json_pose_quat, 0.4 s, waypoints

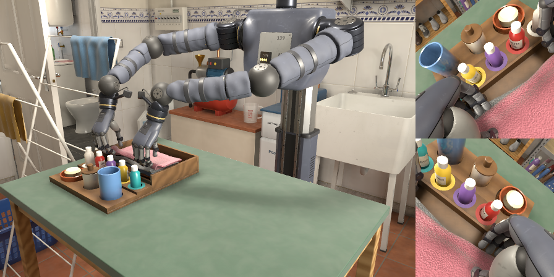R 533 -390 79, -35 10 -93, 93 11 -34, 29, tips 15 24 124, 21 69 126, 4 68 126, -13 69 122, -28 71 109. L 525 -217 80, -35 -10 -93, -93 13 34, 29, tips 15 -25 124, 21 -69 125, 4 -69 125, -13 -69 122, -28 -71 109. Base. Camera 1237 634 507, -73 -61 -32, -64 77 -1
{"right": {"position": [0.533, -0.390, 0.079], "rotation": [0.167, -0.662, -0.726, 0.082], "gripper": 0.029, "thumb": [0.015, 0.024, 0.124], "index": [0.021, 0.069, 0.126], "middle": [0.004, 0.068, 0.126], "ring": [-0.013, 0.069, 0.122], "little": [-0.028, 0.071, 0.109]}, "left": {"position": [0.525, -0.217, 0.080], "rotation": [0.166, 0.653, -0.735, -0.082], "gripper": 0.029, "thumb": [0.015, -0.025, 0.124], "index": [0.021, -0.069, 0.125], "middle": [0.004, -0.069, 0.125], "ring": [-0.013, -0.069, 0.122], "little": [-0.028, -0.071, 0.109]}, "base": [0.000, 0.000, 0.000]}

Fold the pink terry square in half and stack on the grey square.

{"right": {"position": [0.535, -0.390, 0.081], "rotation": [0.160, -0.663, -0.727, 0.076], "index": [0.021, 0.068, 0.125]}, "left": {"position": [0.529, -0.217, 0.082], "rotation": [0.159, 0.654, -0.736, -0.076], "gripper": 0.028, "index": [0.021, -0.069, 0.126], "middle": [0.004, -0.070, 0.125], "ring": [-0.013, -0.069, 0.121]}}
